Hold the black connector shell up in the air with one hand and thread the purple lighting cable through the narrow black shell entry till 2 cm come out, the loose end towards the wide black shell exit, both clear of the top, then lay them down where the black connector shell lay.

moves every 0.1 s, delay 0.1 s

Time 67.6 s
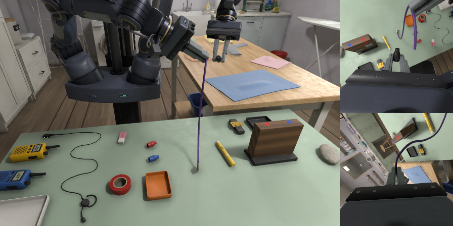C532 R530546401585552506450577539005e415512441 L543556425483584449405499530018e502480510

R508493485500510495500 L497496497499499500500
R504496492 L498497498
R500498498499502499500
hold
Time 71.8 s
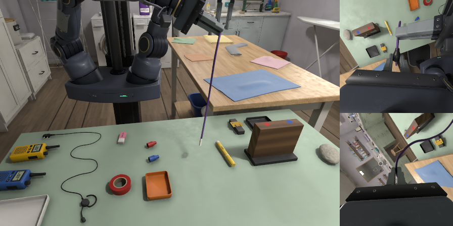C532 R540528411588546493461580545005e419503453 L543530425494598483403499526018e509482504

L498499502500500500500
hold
hold
L499499501
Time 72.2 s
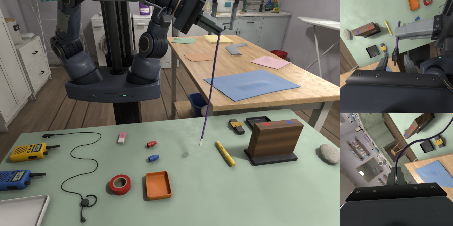C532 R540528411588546493461580545005e419503453 L543530426494598483403499526044e509482504

L500494502
L502480504
R497500496500501498500 L505468506
R494501484499502496500 L511465507
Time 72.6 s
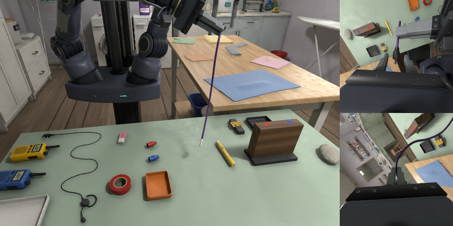C532 R540528410588546493461580545005e419503453 L543526426494598483403499526044e510482504

R492502472498503494500 L517471506
R490503464497503492500e489516476 L522484504
R489504459497504490500 L521495502
R487505453497506489500 L512499501
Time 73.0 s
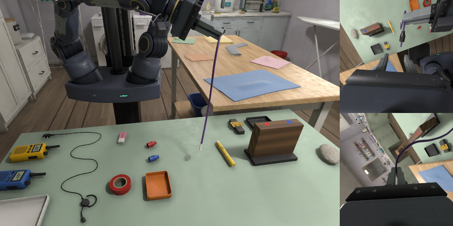C532 R537530400591539488469584544005e416507447 L550515428494598483403499526044e513483500

R487507453497506490500
R486508452496506490500
R486511451496507491500
R487514452497508492500
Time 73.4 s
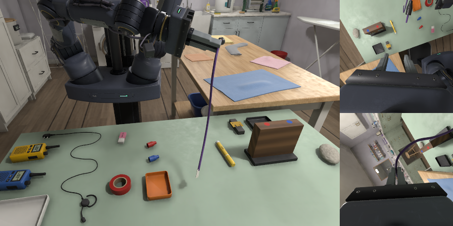C532 R532533379595525479486589542005e412517436 L554515428494598483403499526044e515484498

R489517456497508493500
R490521463497508496500 L499499502
R492524473498508499500
R496526487500507503500
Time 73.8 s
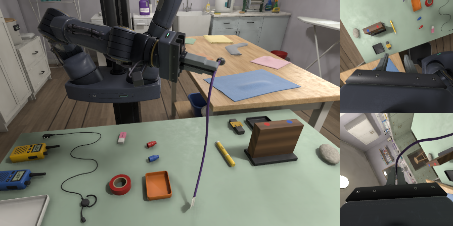C532 R528541360593515468499592539005e412530428 L554515428494598483403499526044e515484498

R500528501502507507500
R505531516505507511500
R507534527507506513500
R506535534508505515500
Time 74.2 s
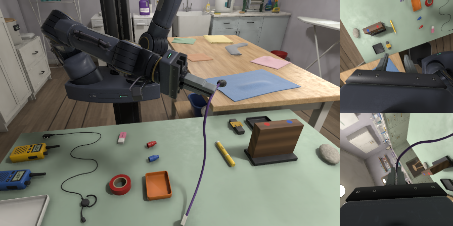C532 R529553359588524459495591542005e415529430 L554515428494598483403499526044e514484499

R505536538509504517500
R502534538510503516500
R499535539510502516500
R496535539510500516500
